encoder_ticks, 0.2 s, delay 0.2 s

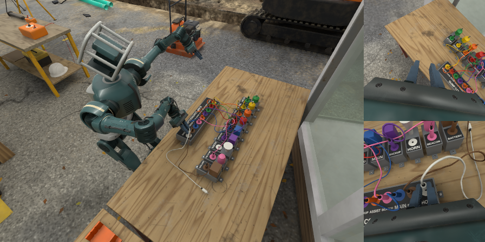R joints 104 11 -108 113 61 -89 120, 459 -22 92, 62 -17 -77, -26 -97 0, 13. L joints 102 86 -63 118 78 -101 49, 407 451 306, 57 24 -79, 40 -92 1, 27. Torso joints 365. Base. Camera 686 -720 988, -24 63 -74, 95 31 -4
3229,2176,819,3329,2741,1030,3409,13,3207,3031,1337,3387,2937,900,2600,27,365,0,0,2048

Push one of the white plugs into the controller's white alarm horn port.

3222,2168,816,3331,2736,1027,3419,0,3207,3031,1337,3387,2937,900,2600,27,365,0,0,2048
